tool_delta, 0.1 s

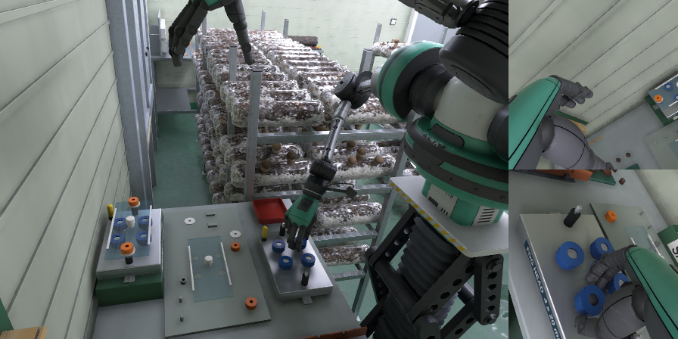R 180 664 775, 0 100 0, -60 0 -80, 42, tips 15 18 124, 24 75 126, 6 75 125, -10 40 61, -21 39 56. L -58 114 578, 0 100 0, 98 0 22, 96, tips 15 12 123, 21 -106 124, 4 -106 125, -13 -107 122, -28 -104 102. Base. Camera 720, 3 48 87, 100 -6 0

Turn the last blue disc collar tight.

R499499499499501468499t500500500i500500500m500500500r500500501l500500502 L500500500 B500500500
